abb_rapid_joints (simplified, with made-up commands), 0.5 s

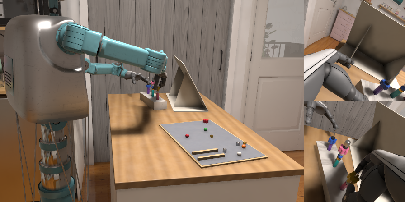R joints 76 25 -82 80 60 -51 39, 580 -47 106, -7 16 -98, 92 40 0, 19, tips 17 22 106, 17 71 108, 7 43 72. L joints 52 14 3 35 77 -68 -6, 635 193 95, -8 -92 -37, -99 4 12, 96, tips 15 12 123, 21 -106 124, 4 -106 125. Torso joints 381. Base. Camera -360 -1256 463, 57 77 -27, 81 -59 2
T_ROB_R: MoveAbsJ [76.0,25.3,-81.7,80.2,60.3,-51.4,38.9], v10, fine, tool0;
T_ROB_R: g_MoveTo 19.4;
T_ROB_R: Set_thumb [16.8,22.4,106.3];
T_ROB_R: Set_index [16.8,70.6,107.8];
T_ROB_R: Set_middle [6.5,43.1,72.0];
T_ROB_L: MoveAbsJ [51.6,14.4,2.7,35.2,76.9,-67.8,-5.8], v10, fine, tool0;
T_ROB_L: g_MoveTo 96.0;
T_ROB_L: Set_thumb [15.2,12.0,123.1];
T_ROB_L: Set_index [21.2,-105.6,124.2];
T_ROB_L: Set_middle [4.1,-106.2,125.3];
Set_torso [381.2];
Set_base [0.0,0.0,0.0];

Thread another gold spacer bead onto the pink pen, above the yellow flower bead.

T_ROB_R: MoveAbsJ [82.9,26.5,-79.9,83.6,65.7,-57.8,39.2], v150, fine, tool0;
T_ROB_R: g_MoveTo 20.0;
T_ROB_R: Set_thumb [16.3,22.2,106.6];
T_ROB_R: Set_index [16.5,70.6,107.7];
T_ROB_R: Set_middle [6.6,43.4,73.6];
T_ROB_L: MoveAbsJ [51.7,14.3,2.7,34.9,76.9,-67.7,-6.0], v10, fine, tool0;
T_ROB_L: Set_thumb [15.1,11.9,123.1];
Set_base [-0.3,-0.1,0.0];
